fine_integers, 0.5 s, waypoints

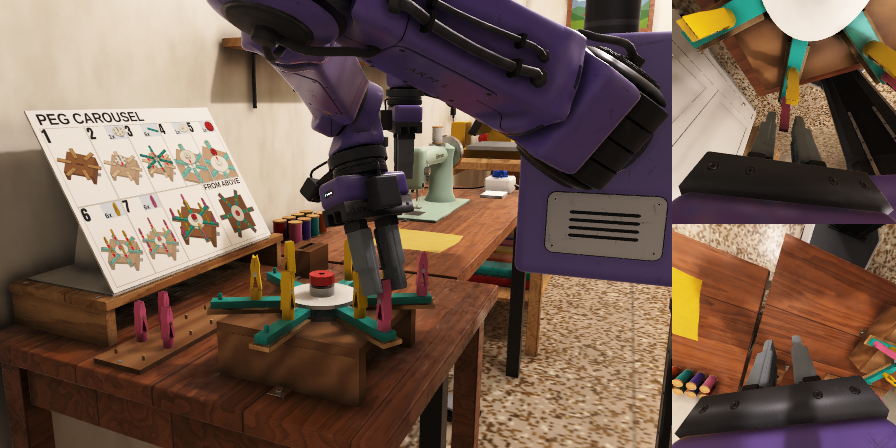R 380 -261 216, 0 0 -100, -45 89 0, 24. L 268 190 145, -30 21 -93, -56 -83 0, 24. Base. Camera 69 793 346, 38 -90 -21, -92 -39 -1
37967,-26094,21614,-7313,30550,16,2402,26785,18958,14453,-28515,8751,5346,2402,0,0,0

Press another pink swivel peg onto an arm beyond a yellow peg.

37966,-26096,21613,-7313,30550,15,2402,31524,20478,18918,-27816,11024,4369,2402,2,-8,2
